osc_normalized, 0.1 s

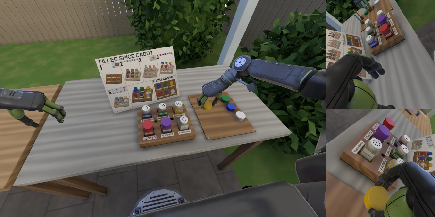R 466 -314 103, -1 1 -100, 0 100 1, 42, tips 15 17 124, 24 74 126, 6 76 125, -10 40 58, -22 41 53. L 412 332 213, -1 0 -100, -17 99 0, 61, tips 15 -9 125, 24 -85 126, 6 -85 125, -10 -40 66, -21 -39 60. Base. Head -11 50. Camera 98 -15 571, 63 -12 -77, -19 -98 0

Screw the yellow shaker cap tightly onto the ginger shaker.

[0.032, 0.110, 0.036, 0.003, -0.005, 0.207, 0.43, 0.000, 0.000, 0.000, 0.000, 0.000, 0.000, 0.000, 0.000, 0.000, 0.000, 0.000, 0.000, 0.000, 0.000, 0.000, 0.000, 0.000, 0.000, 0.000, 0.000, 0.000, -0.27, 0.000, 0.000, 0.000, 0.000, 0.000, 0.000, 0.000, 0.000, 0.000, 0.000, 0.000, 0.000, 0.000, 0.000, 0.000, 0.000, 0.000, 0.000, 0.000, 0.000]
